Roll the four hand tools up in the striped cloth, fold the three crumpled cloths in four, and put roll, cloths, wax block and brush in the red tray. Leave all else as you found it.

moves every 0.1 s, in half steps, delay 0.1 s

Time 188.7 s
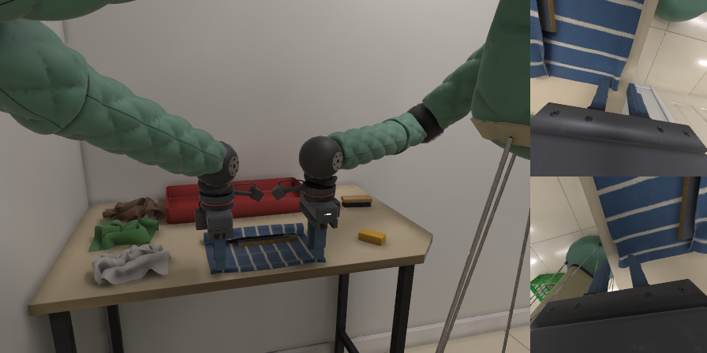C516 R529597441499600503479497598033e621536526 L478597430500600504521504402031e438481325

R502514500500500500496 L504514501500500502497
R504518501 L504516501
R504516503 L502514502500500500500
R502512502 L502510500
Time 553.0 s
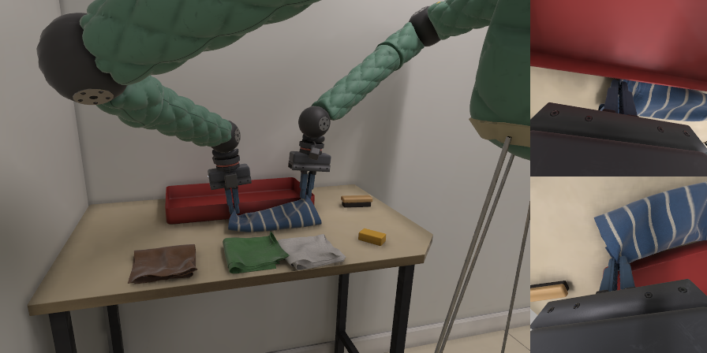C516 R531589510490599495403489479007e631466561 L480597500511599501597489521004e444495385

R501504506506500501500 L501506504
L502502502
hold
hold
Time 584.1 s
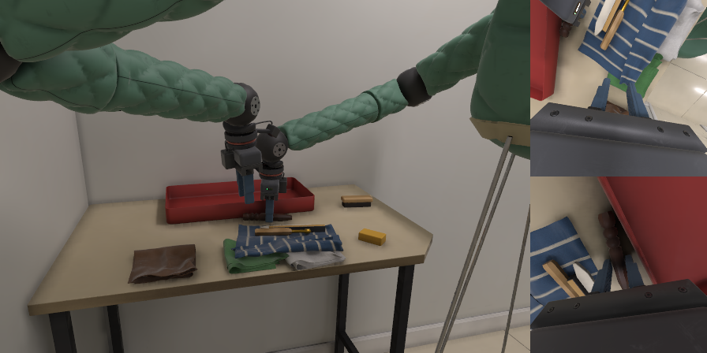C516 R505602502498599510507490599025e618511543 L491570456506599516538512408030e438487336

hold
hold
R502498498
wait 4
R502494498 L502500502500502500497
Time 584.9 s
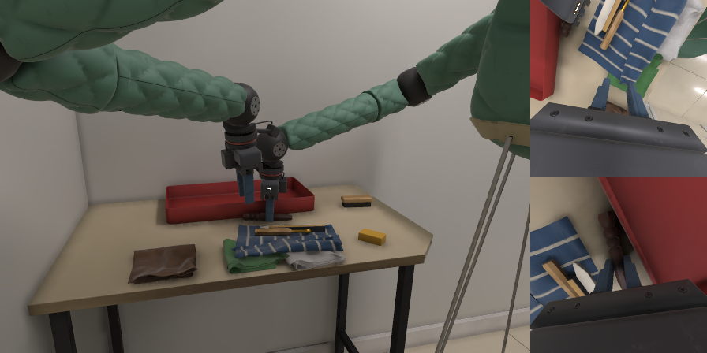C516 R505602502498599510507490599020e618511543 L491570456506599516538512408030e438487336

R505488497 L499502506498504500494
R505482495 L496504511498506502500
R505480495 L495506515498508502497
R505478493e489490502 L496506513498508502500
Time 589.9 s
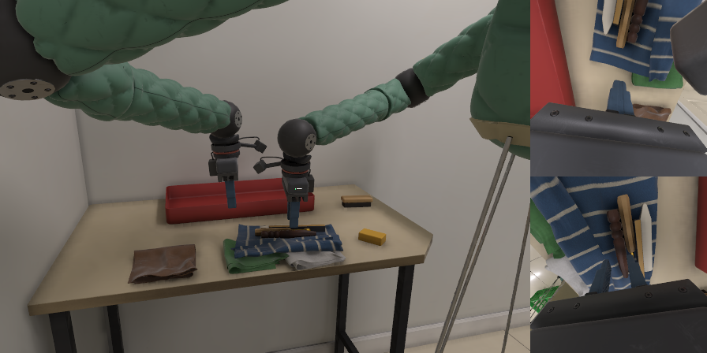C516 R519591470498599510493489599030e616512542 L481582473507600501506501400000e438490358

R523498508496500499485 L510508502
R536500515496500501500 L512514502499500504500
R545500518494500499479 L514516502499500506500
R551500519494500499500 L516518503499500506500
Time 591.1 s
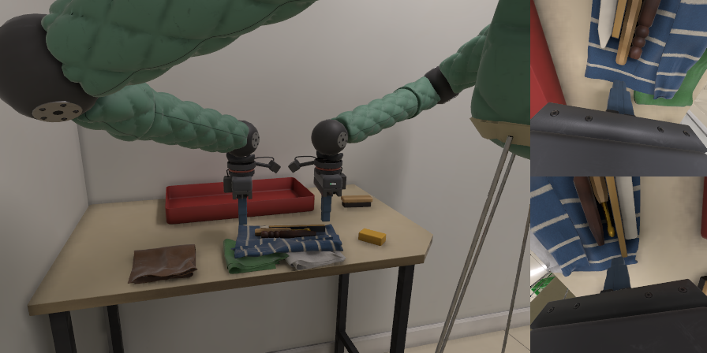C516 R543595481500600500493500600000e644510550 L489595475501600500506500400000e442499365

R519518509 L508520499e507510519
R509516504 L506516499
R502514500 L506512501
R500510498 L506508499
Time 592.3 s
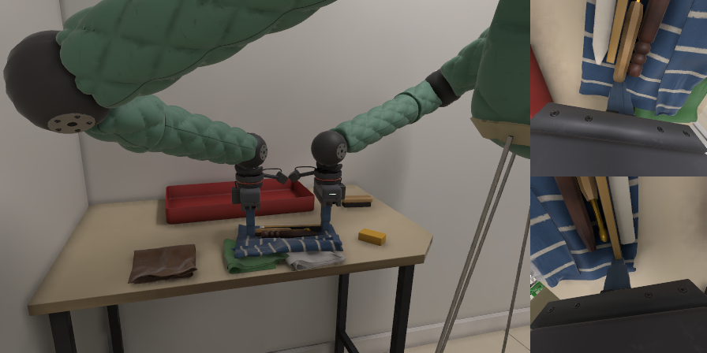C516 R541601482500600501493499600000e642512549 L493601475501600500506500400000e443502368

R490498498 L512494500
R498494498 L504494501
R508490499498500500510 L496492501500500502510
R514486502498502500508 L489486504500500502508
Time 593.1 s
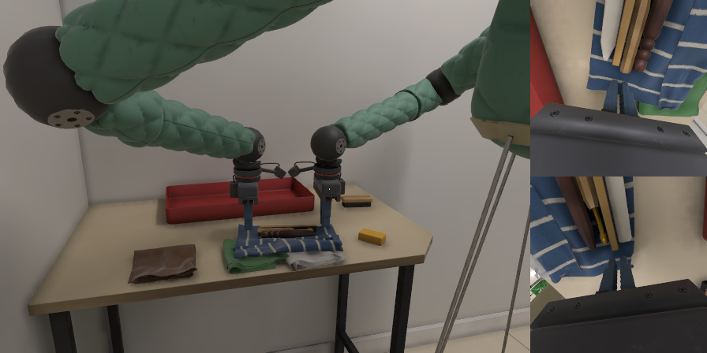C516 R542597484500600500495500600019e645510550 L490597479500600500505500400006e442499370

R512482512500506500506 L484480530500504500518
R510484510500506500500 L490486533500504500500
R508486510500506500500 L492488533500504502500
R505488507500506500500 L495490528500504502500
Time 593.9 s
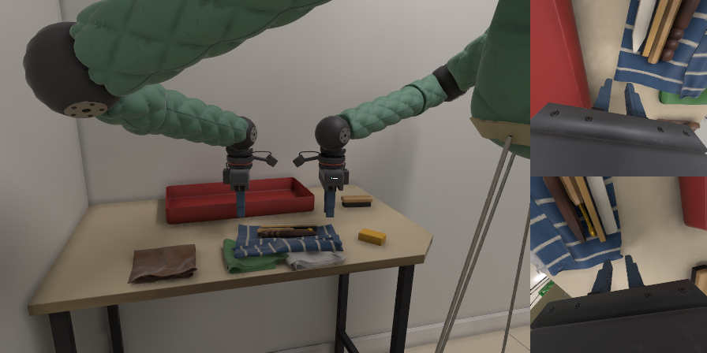C516 R544593487500600500502500600024e648508552 L485593489500600500500500400024e443498377

R500508498 L502508498
R500518498 L504518501e505506515
R500524498 L504522501e507510516
R500522500 L502520502
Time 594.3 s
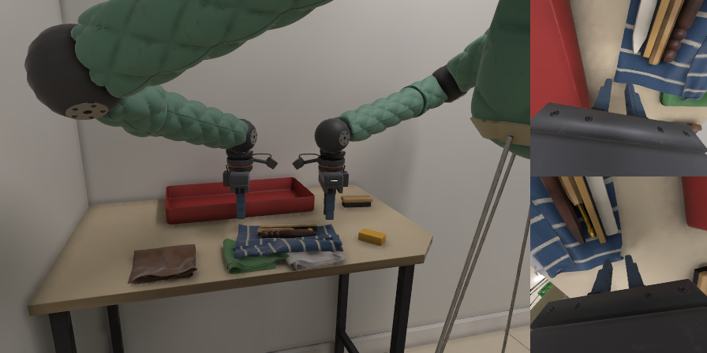C516 R544595487500600500502500600024e648510551 L486596490500600500500500400024e444499378

R502522500 L502522500
R502522498e492506497 L502520498
R500516498 L502516498
R500508498 L502510500
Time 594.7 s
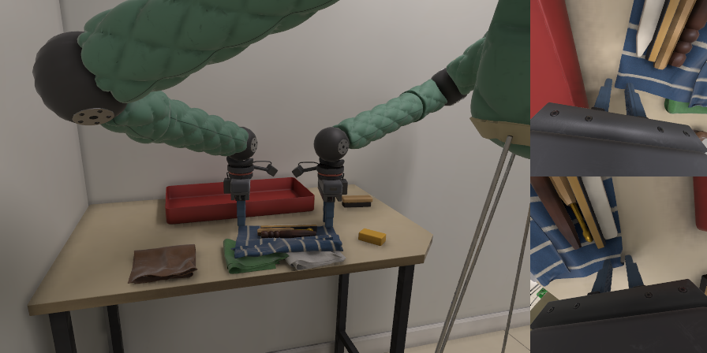C516 R544601487500600500501500600024e647511550 L486601490500600500501500400024e445501379

R502506498 L502506500
R502506500500500500496 L502504498502500500496
R502502500
R503498496500500500493 L503498496500500500493
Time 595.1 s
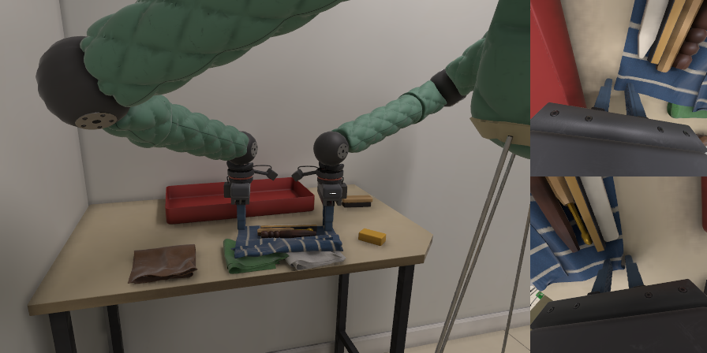C516 R544603487500600500501500600024e647512550 L486603490500600500501500400021e445502379

hold
R501498496500500500496 L501498496500500500496
L501498494
R503498496500500502494 L501498494500500500494
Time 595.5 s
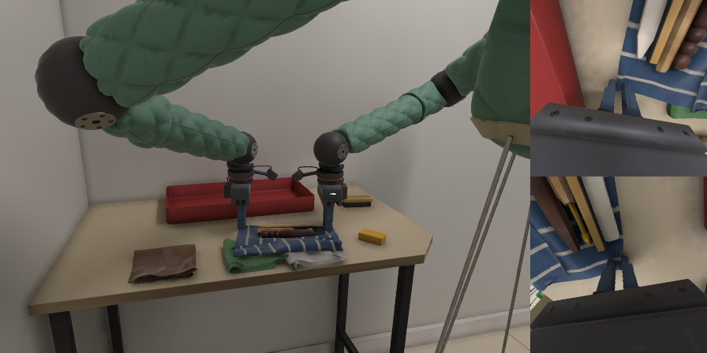C516 R544603486500600500501500600013e647512549 L486603489500600500500500400013e445502378

R503498494500500502494 L501498494500500500494
R501498492 L501498492500500500495
hold
R503498496 L503496496
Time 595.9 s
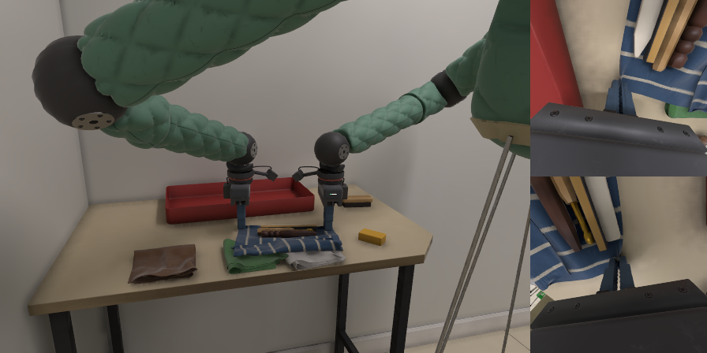C516 R544602485500600500501500600006e647512549 L486603488500600500500500400002e445502377

hold
R502496498500500500495
hold
hold
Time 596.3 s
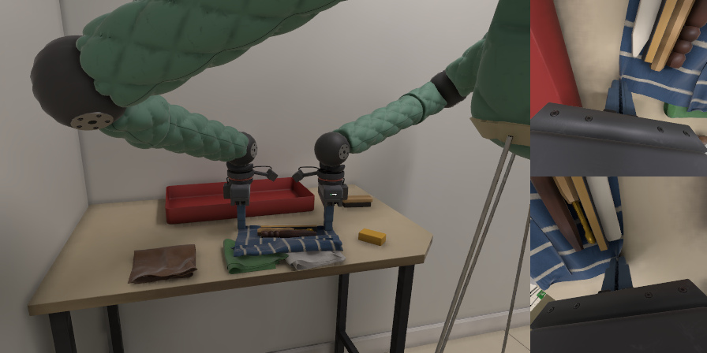C516 R544602485500600500501500600003e647512549 L486603488500600500500500400002e445502377

R502498498
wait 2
R502496498501500504500 L502496498499500496500
R500496500502500511500 L502494500500500490500
R500494500501500514500 L500494500501500486500
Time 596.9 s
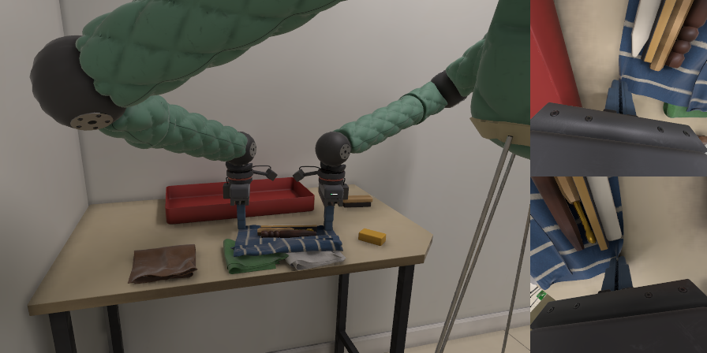C516 R544602485496600500502500600003e648513549 L486602488504600500500500400002e445502376

R502494500501500518500 L502494500499500482500
R502494500500500522500 L504492501500500480500
R502494500500500522500 L504492501500500480500
R502492502501500518500 L500492502499500482500
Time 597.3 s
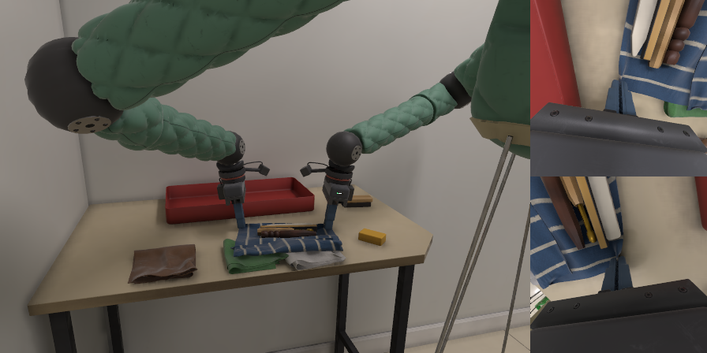C516 R543601485481598501502500600003e657514549 L486601488519598499500499400002e445503374

R501492504501498514500 L500492502499500484500
R499494506501498514500 L498492502498498487500
R497494508502498513500 L498492502500496490500
R498492510501496508500 L498492502499496492500
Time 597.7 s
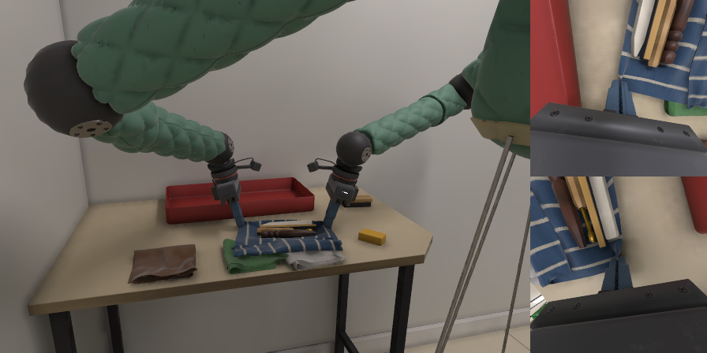C516 R543600487471596501501499600003e663514549 L485600489529596499501499400002e445504373

R496492509501496508500 L498492502499496492500
R496492509500496510500 L497492504500496490500
R499492508500496510500 L498492502501496492500
R499494508501498508500e503490505 L498492502501498494500
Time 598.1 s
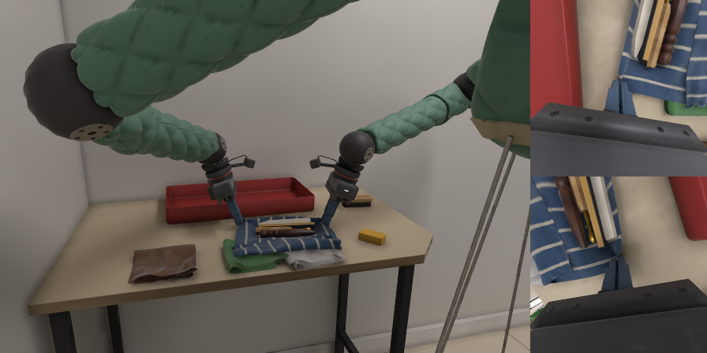C516 R542599489465594500497499600003e666513549 L485599490535594500504498400002e445505372

R499494504e499492504 L498494500499498496500
L500496500
R502498500
hold
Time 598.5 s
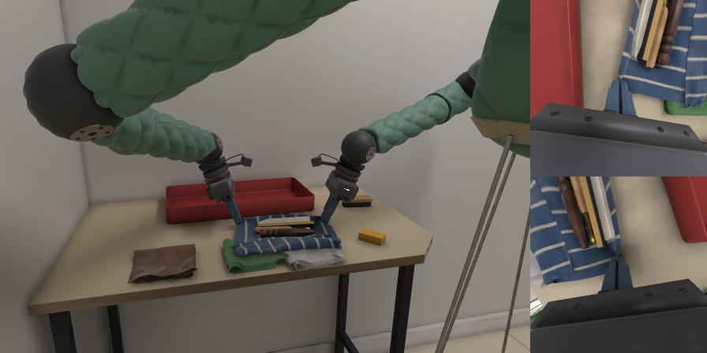C516 R542599490463593500497499600003e667512550 L484599490537593500505498400002e445505372

hold
hold
R500496502500498502500 L500496500
R499496508500496502500 L497496504500498500500
R497498516500496500500 L497496508500494500500
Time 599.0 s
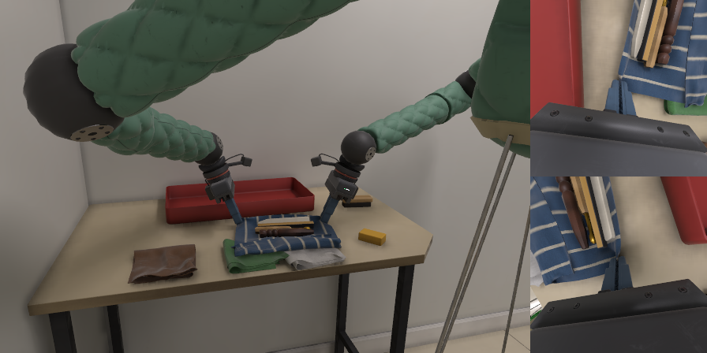C516 R541598491462593499496499600003e667511550 L484599490537593500506498400002e445505372

R494498519500494500500 L497496508502494500500
R494496519500494500500 L494496509502494500500
R495496517500494500500 L494496509500494500500
R494496519500494500500 L494496509500494500500e502500521
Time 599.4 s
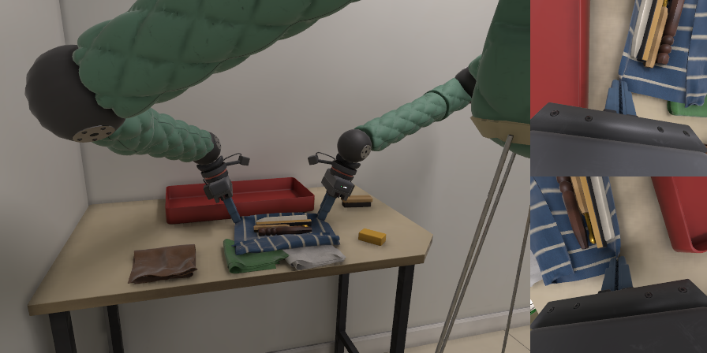C516 R540598495463593498492499600003e667509551 L482599492537593502510498401002e445505373

R494496521500494500500 L494496509500494500500
R494496521502494500500 L494496509500494500500
R496498520502494500500 L495496507500494500500
R497498518500494500500 L497496508500494500500
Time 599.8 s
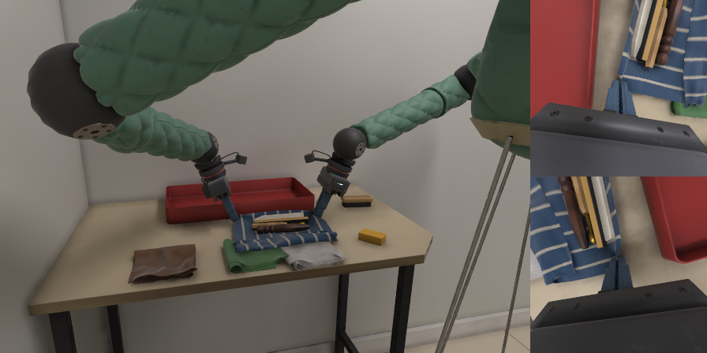C516 R538598500463593497487498599003e667507553 L481598495537593504515498401002e445504374

R495496517500496500500e486484508 L497496508500494500500
R495494517500496500500 L497494508
R497494516500494500500 L497494508500496500500
R498494514 L497494508500494500500
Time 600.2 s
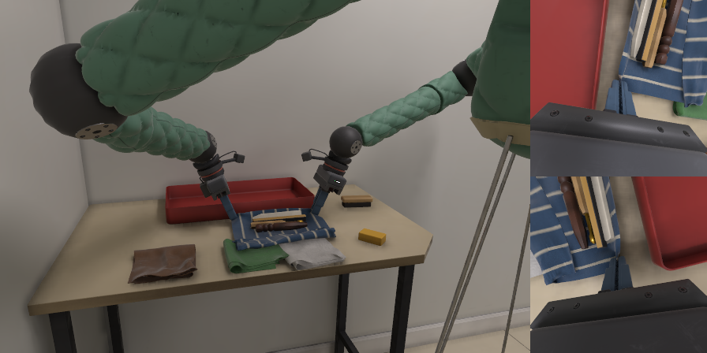C516 R537598504463593495483499599003e666503554 L480598497537593505518498402002e445504375

R495494515500496500500 L497494506
R495496515500496500500 L497494506502496500500
R497496516500496500500 L497496508500496500500
R498494514500496500500 L497496508500496500500
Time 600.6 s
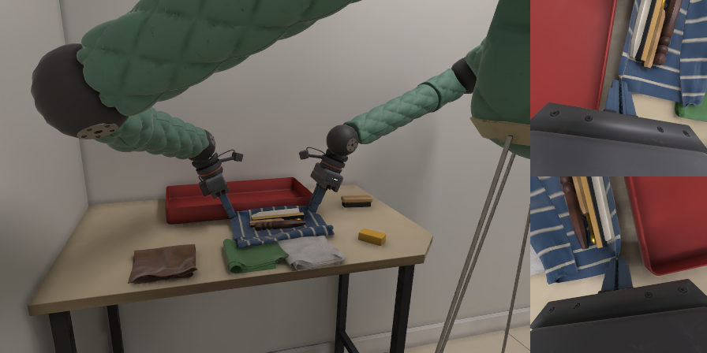C516 R535597508463593494481499598003e665501555 L479598498537593506521498402002e446505375

R498494514500496500500 L499494508500496502500
R498494512500496500500 L499492504500496502500
R498492510 L499490504
R499490506 L500490502
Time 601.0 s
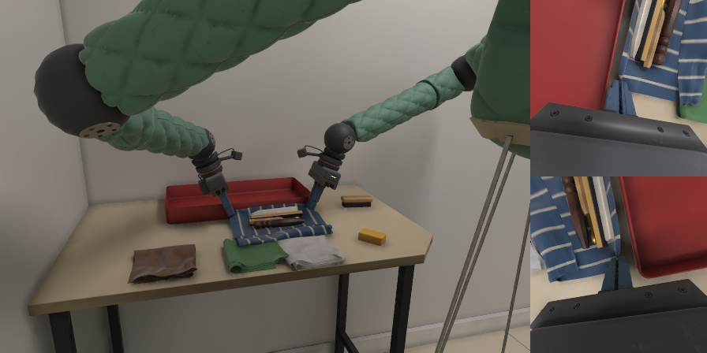C516 R534597511463593493478499598003e665500556 L478597500536593507524498403002e446504376

R502488502 L500488500
R502488500 L500486500
R500486500 L500486500
R500486500 L502488502
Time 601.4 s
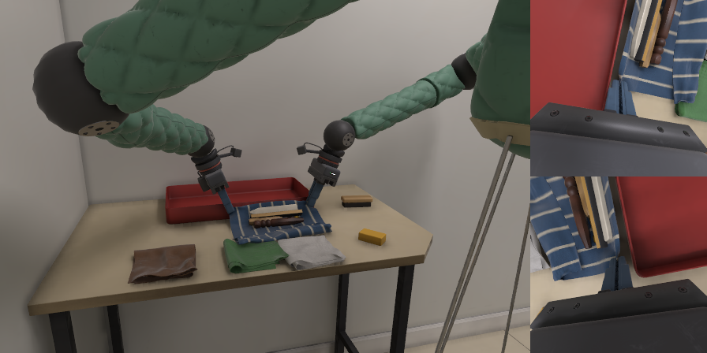C516 R534594512463593493478499598003e665499556 L478595500536593507524498403002e445504376

R502488500 L500488502
R502492500 L500490500
R500492498 L500490500
hold
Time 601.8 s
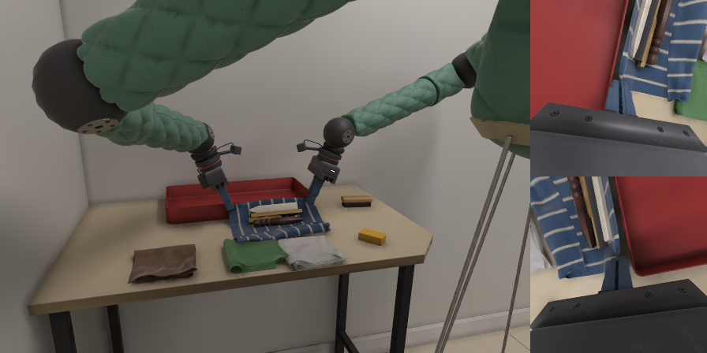C516 R534593512463593493478499598003e666498556 L478593501536593507524498403002e445503376

R502496498
hold
hold
hold
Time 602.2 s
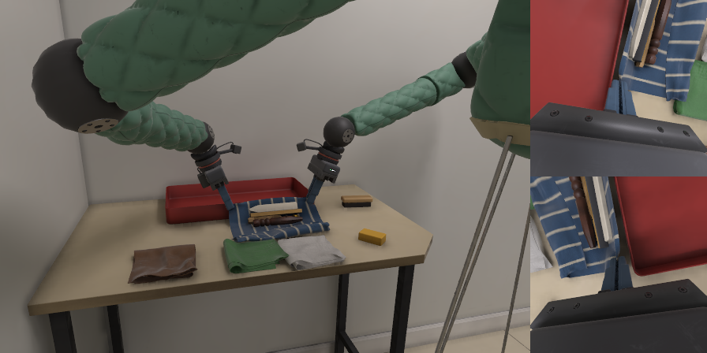C516 R534593512463593493478499598003e666498556 L478593501536593507524498403002e445503376

hold
hold
L501498496
hold
L500496498
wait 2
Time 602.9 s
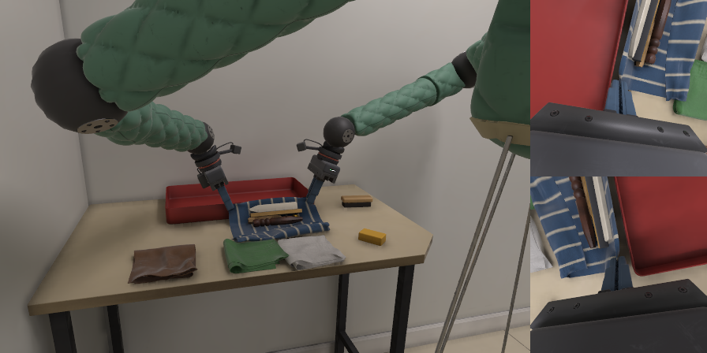C516 R534593512463593493478499598003e666498556 L478593501536593507524498403002e445503376

hold
R502496498
R502494498 L502494498
R502492498 L502490498
R500490498 L500488500
R500488498 L500490500
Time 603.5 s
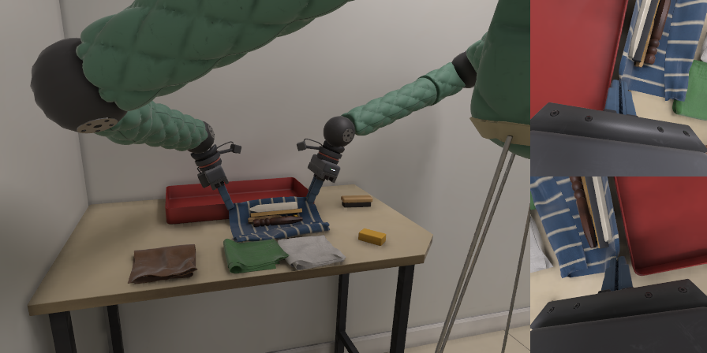C516 R534592512463593493478499598003e666497557 L478592501536593507524498403002e445502376

R502490498 L500490498
R502490500 L500490498
R502490500 L502488500
R502490498 L502488500
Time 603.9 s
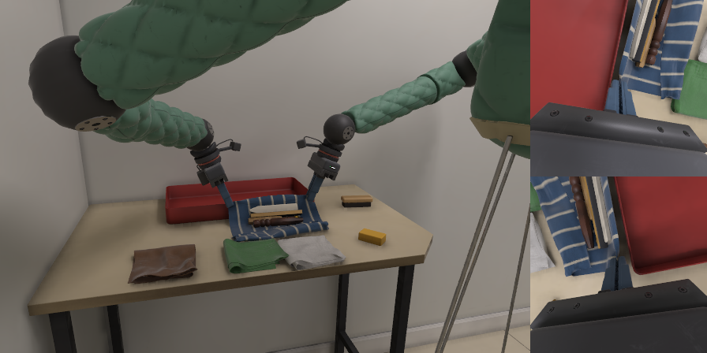C516 R534590512463593493478499598003e666497557 L477591501536593507524498403002e445502376

R502490498 L502490500
R502490500e487492504 L502490500
R502490502 L502490500
R500490502 L500490500
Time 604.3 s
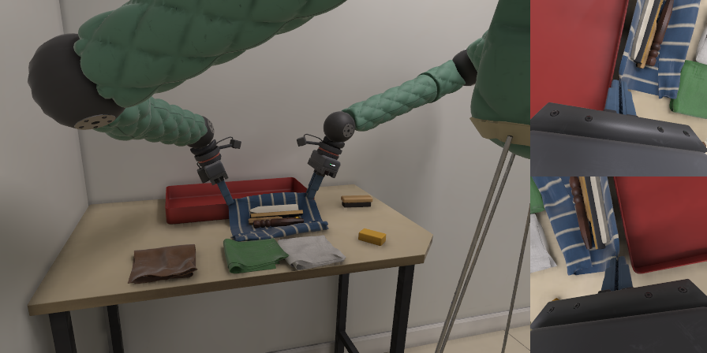C516 R534589512463593493478499598003e666495557 L478589501536593507524498403002e444501376

R500492500 L500490500
R502492500 L500492500
L502494500
L502494500
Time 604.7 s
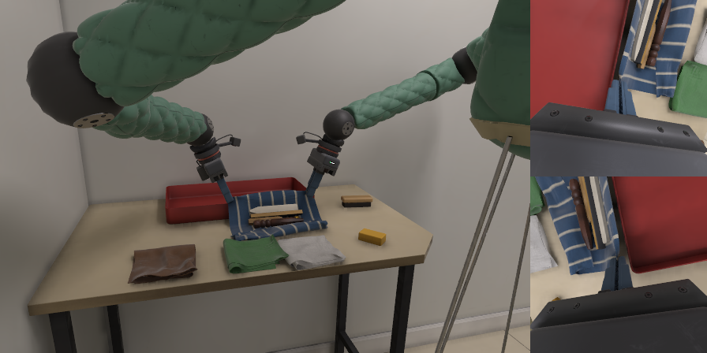C516 R534587513463593493478499598003e666494558 L477588502536593507524498403002e444501376

R502496498
hold
hold
R500498500 L500498500
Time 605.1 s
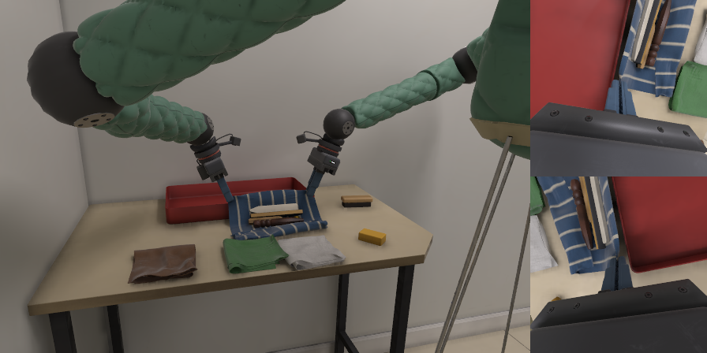C516 R534587513463593493478499598003e666494558 L477587502536593507524498403002e444501376

R500498502 L500498502
R501498504 L501498504
R501500506 L501498506e506502521
R501500506 L499500506e506502521
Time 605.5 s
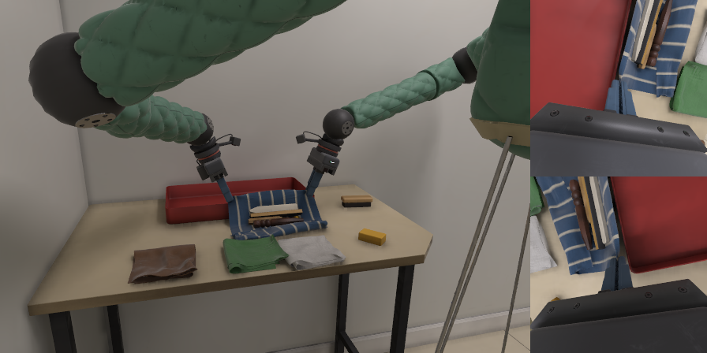C516 R534587514463593493478499598003e666494558 L477588503537593507523498403002e444501378

R501500506 L499500506e508506524
R499498506 L499498506
R499498506 L499498508
R501498506 L499498508
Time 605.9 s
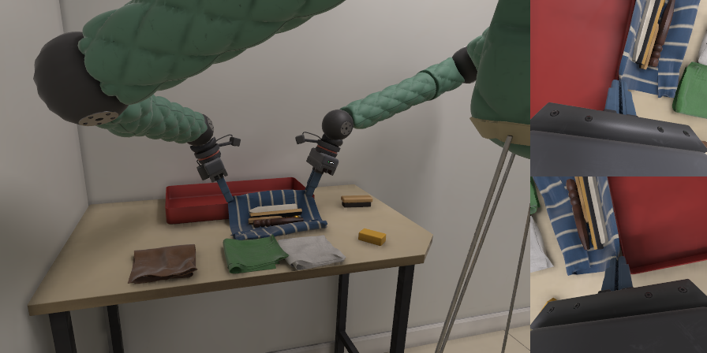C516 R533588516463593493478499598003e666494558 L477588504536593507524498403002e445501379

R501498508 L501498508
R499498508 L501496508
R499498508 L499496508
R501496508 L499496508
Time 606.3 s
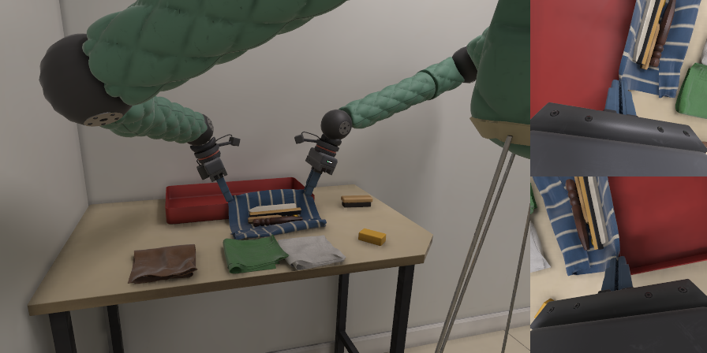C516 R533588518463593493478499598003e666494558 L476588507536593507523498403002e445501381

R501496508 L499496506
R499498506 L499496506
R500498502
hold
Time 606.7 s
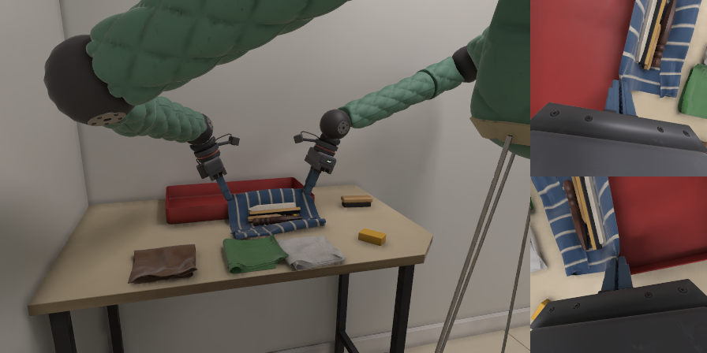C516 R532588520463593493478499598003e666493558 L476588508536593507524498403002e446501383

R502496498
hold
hold
L500498500
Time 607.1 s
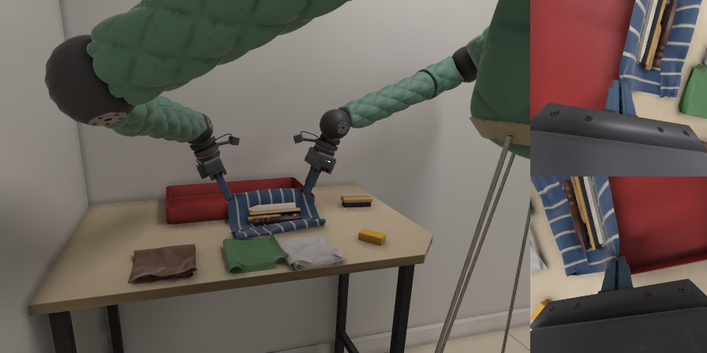C516 R532588520463593493478499598003e666493558 L476588508536593507524498403002e446501383

hold
R501496496502500500500 L503496496502498500500
R503494494 L503494494
R504492491504500501500 L502492490504500501500
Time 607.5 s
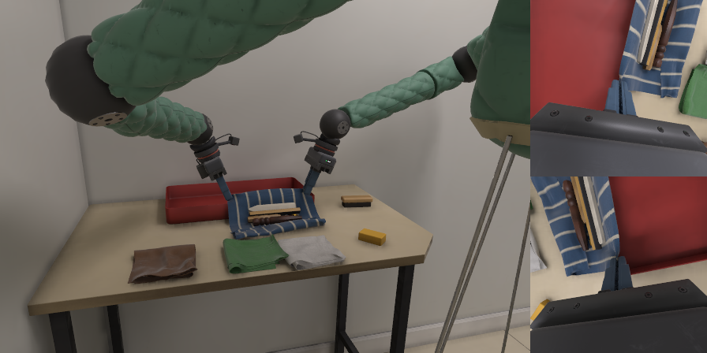C516 R532588519463593493478498598003e666493558 L476588508536593508524499403002e446501382

R502490488506500501500 L502490486506500501500
R503490484506500501500 L503490484506498501500
R505490485506502501500 L505490485506498501500
R505490485506502501500 L505490485506498501500
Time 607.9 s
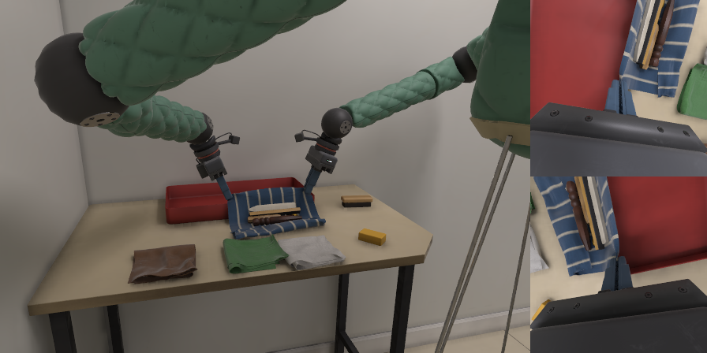C516 R533587517462593497479495598003e667494558 L476587506536593511525502403002e444501377

R505492485506500501500 L504490487506498499500
R505494485506500501500 L504492487506500501500
R505494485508502501500 L503494484506500501500
R505494485508502501500 L505494485506498501500
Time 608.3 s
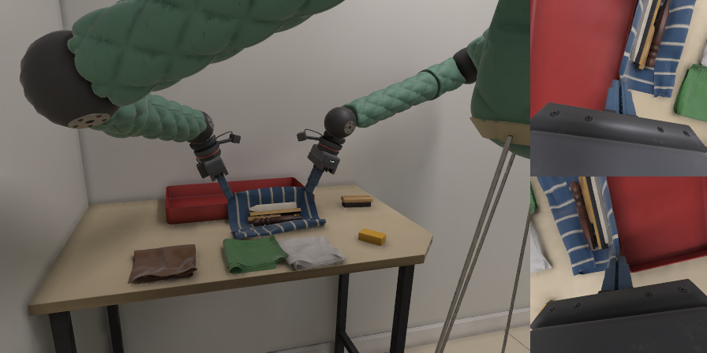C516 R534585514462592501480490597003e666495557 L477585503535592516525507403002e443501372

R505494485506500501500 L505494485508498501500
R505494485506500501500 L504492487508498501500
R504494487508502501500 L502494486506498501500
R504496487508502501500 L504494487506498501500
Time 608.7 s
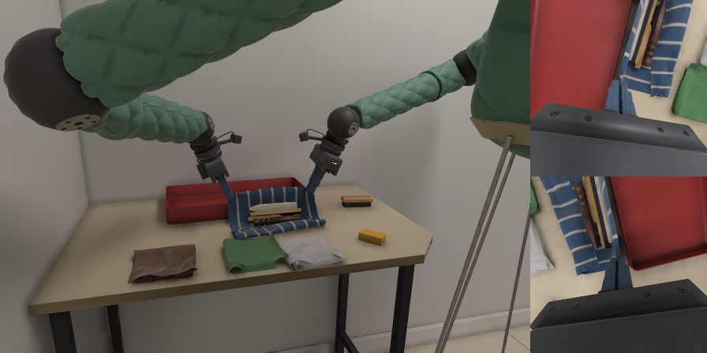C516 R534585511461592507481485597003e666497557 L478585500534592521527512404002e443501366

R504496487508500501500e486504499 L504496487508498501500e498500489
R505498485508502501500e486506499 L505498485508500501500
R505498485508502503500e487510496 L505498485510500502500
R504500487510502502500 L505500485510498502500
